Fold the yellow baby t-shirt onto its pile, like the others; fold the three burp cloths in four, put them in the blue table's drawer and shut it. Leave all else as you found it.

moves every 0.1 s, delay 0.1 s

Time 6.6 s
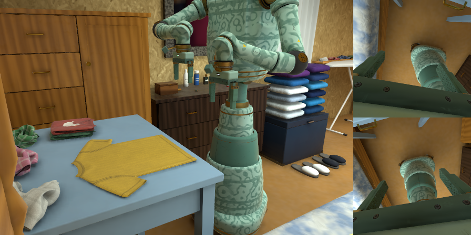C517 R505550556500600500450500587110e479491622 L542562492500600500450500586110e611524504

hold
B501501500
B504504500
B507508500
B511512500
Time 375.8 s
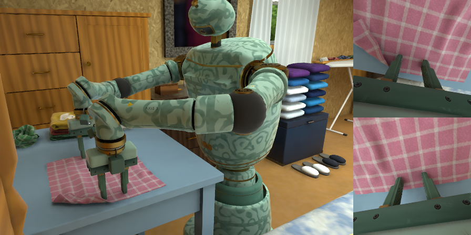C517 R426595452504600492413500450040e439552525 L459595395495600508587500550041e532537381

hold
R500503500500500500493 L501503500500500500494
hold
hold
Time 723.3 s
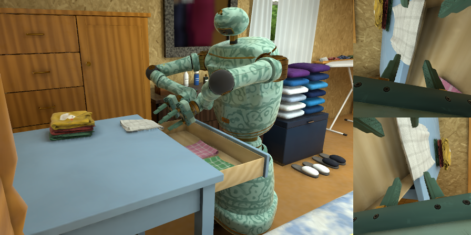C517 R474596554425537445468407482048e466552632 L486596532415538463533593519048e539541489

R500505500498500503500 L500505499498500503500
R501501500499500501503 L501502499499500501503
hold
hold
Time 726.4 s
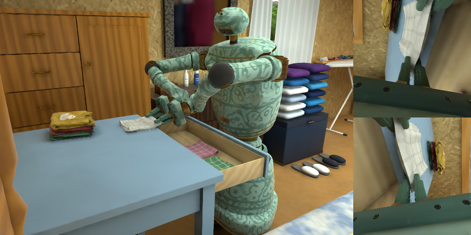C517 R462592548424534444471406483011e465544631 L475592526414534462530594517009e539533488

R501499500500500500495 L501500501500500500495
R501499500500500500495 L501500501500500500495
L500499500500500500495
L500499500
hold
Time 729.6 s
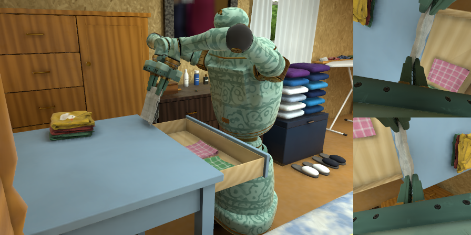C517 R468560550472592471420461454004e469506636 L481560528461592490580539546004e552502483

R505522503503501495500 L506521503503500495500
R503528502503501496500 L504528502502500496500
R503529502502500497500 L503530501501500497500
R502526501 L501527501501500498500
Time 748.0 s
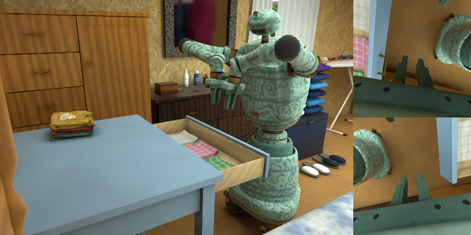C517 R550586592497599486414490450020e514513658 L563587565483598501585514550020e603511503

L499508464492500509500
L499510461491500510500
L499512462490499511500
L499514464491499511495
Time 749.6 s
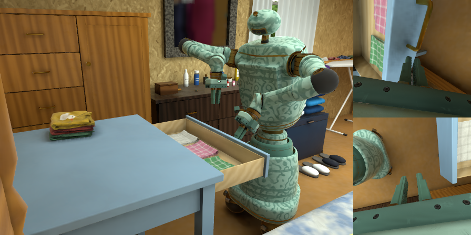C517 R550586592497599486414490450020e514513658 L562612520443575467565566538006e631539485

hold
L500500500
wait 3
L497500499
L494501498499499501500
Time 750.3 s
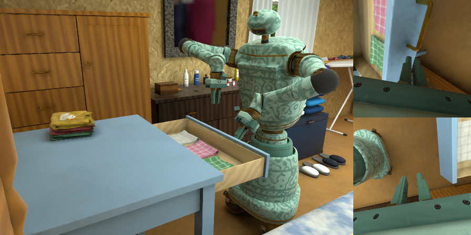C517 R550586592497599486414490450020e514513658 L562612520443575467565566538006e631539485

L493503497499499502500
L493503496499500502500
L493502496
L493501496499500501500
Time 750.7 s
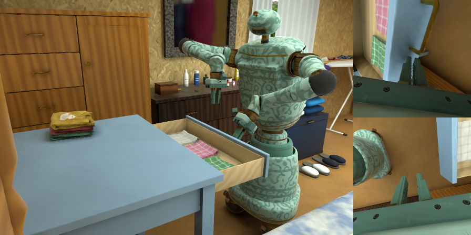C517 R550586592497599486414490450020e514513658 L559613518442574466564567537006e630540486

L492501496
L491500495500500501500
L490500494500500501500
L489500493
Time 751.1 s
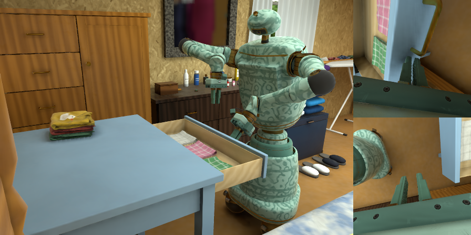C517 R550586592497599486414490450020e514513658 L555614516441573466563568537005e629540486

L487500492499500501500
L484500491
L482499490499500501500
L480499489499500501500e490496503
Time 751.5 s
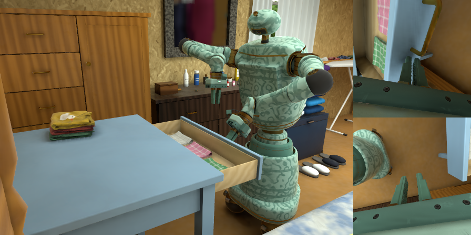C517 R550586592496599486414490450020e514513658 L549614513440572465562569536005e626540487

L479499488e489497504
L478499487499500502500e490498504
L477499487
L476499486499499502500
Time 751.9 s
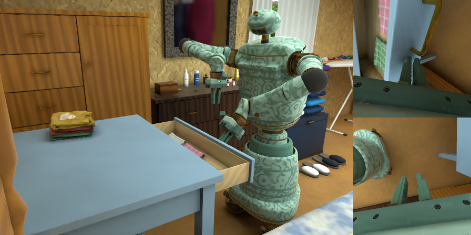C517 R550586592496599486414490450020e514513658 L540614508439571465561571535005e622539488

L476499486499499502500
L476499487
L476499487499500502500
L476499487
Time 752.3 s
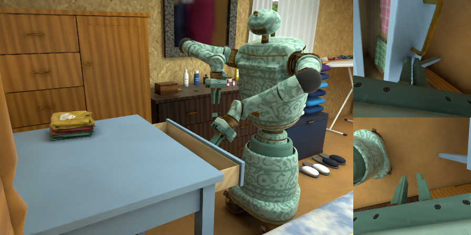C517 R550586592496599486414490450020e514513658 L530614502438569464560572535005e618539490

L476499487498500502500e486499507
L476499487
L477499487499500502500
L477499487
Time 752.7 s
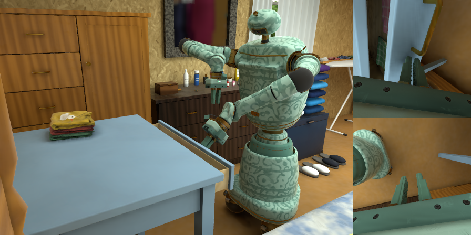C517 R550586592496599486414490450020e514513658 L521614497437568463559573534005e613539493

L478499488499500502500
L479499488
L480499489499500501500
L482499490499500501500
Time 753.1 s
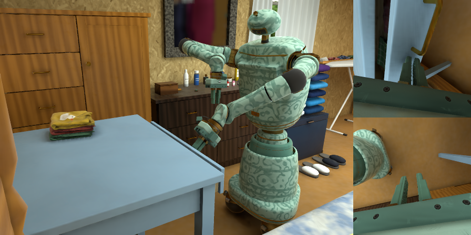C517 R550586592496599486414490450020e514513658 L512614492435567463558575533005e608540496

L484499491499500502500
L486499492
L488499493499499501500
L489498494e489499508
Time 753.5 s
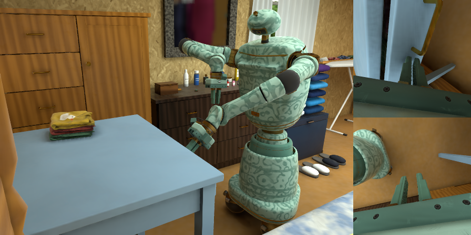C517 R550586592497599486414490450020e514513658 L505614489434565462556576533005e604542499

L491498495
L493499496499500501500
hold
hold
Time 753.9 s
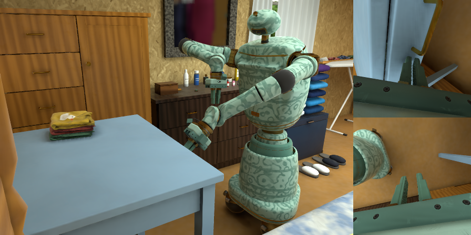C517 R550586592497599486414490450020e514513658 L502614487434565461556576532005e600542502

L500499500
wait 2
L498498499500500501500
L496498498
L495498498
L496498498
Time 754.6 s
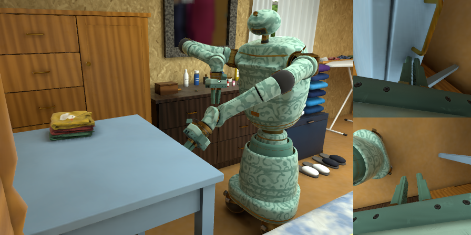C517 R550586592497599486414490450020e514513658 L501614486434564461556577532005e600542502

L496498498
L496498498
L496499498
L496499498
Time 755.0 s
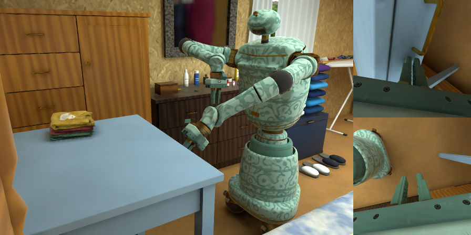C517 R550586592497599486414490450020e514513658 L499614485434564461556577532005e598542503

L496499498
L496499498
L496499498
L496499499
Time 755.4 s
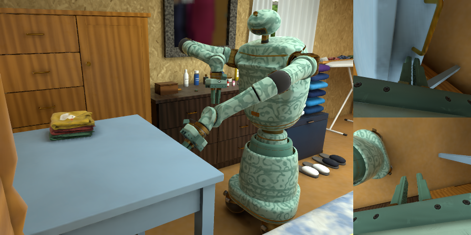C517 R550586592497599486414490450020e514513658 L498614484434564461556577532005e597543504

L496499498
L496499498
L496499499
L496499499
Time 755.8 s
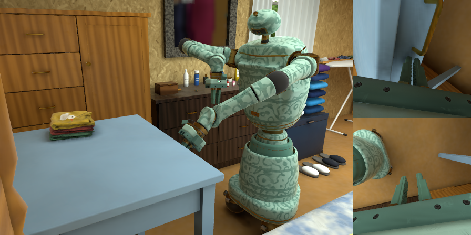C517 R550586592497599486414490450020e514513658 L496614484434564461555577532005e596543506

L495499498
L500500500
hold
L500499500
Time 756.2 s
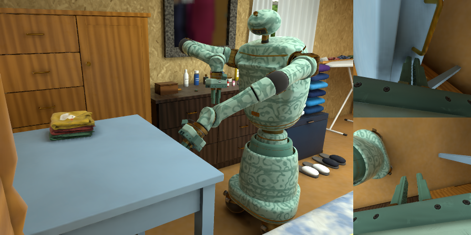C517 R550586592497599486414490450020e514513658 L496614484434564461555577532005e596543506

hold
hold
hold
L505499504500501500505
L513498508500501500514
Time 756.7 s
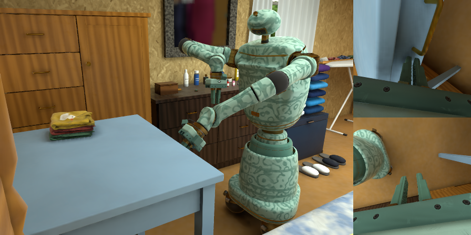C517 R550586592497599486414490450020e514513658 L497614484434564462556577532010e597543505

L523496512
R501499500500500500512 L529495515501500500513
R500499501 L531494516501500499500
R499500503500500500525 L532494516501500498513
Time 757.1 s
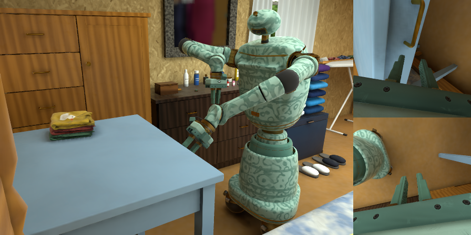C517 R550586592497599486414490450032e514513658 L508612490434565462556576532032e605540497

R498500505 L532492516501500498500e520488486
R497499507500500500513 L532491515501500498513
R496499508 L532490515502500497500
R496500509500500500513 L532490514502500497513
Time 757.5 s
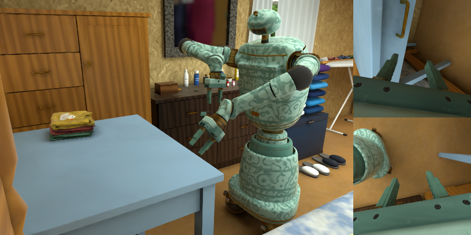C517 R548586594497599485414490450058e514514662 L521608496435567463558574533058e614536492

R495500509 L532489514501500497500
R496499509500500500512 L532489514501500497512
R496499508 L532488514502500497500e517487493
R496500508500500501513 L532487514502500496513e518486493
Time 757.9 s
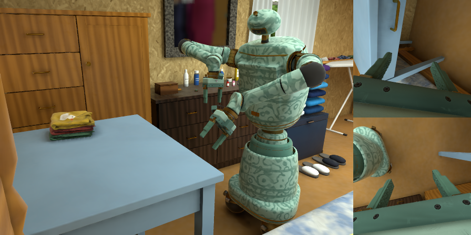C517 R546586598497599485414490450083e513514667 L533603502438570465561572535083e623532488

R496500508 L531486513502499496500e519487493
R496499508500500500509 L531486513502499495509
R496499507 L529487512502500496500
R497499507500500500505 L526487511502500496505
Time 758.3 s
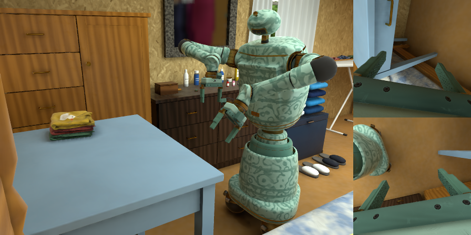C517 R544586601497599485414490450105e513515671 L546597508441574467564567537105e630527486

R498500505 L520490508502500497500
R498500504 L514492505
L508496503501500498500
hold
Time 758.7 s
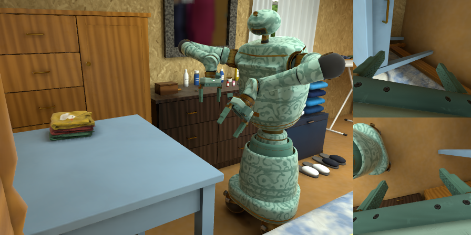C517 R543586603497599485414490450110e513515673 L552594510444576469566565538110e635525485

R500499500
hold
hold
hold
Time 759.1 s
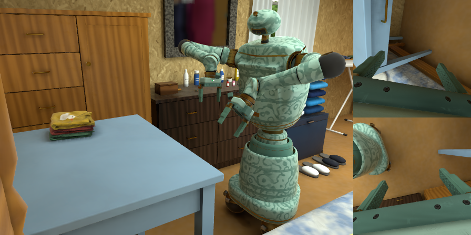C517 R543586603497599485414490450110e513515673 L552594510444577469567564538110e634525485

hold
hold
hold
hold
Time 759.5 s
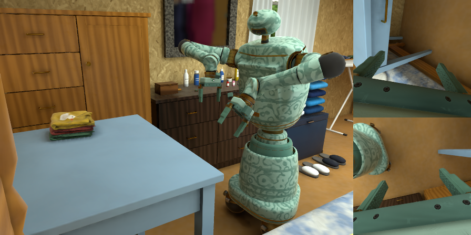C517 R543586603497599485414490450110e513515673 L552594510444577469567564538110e634525485

done
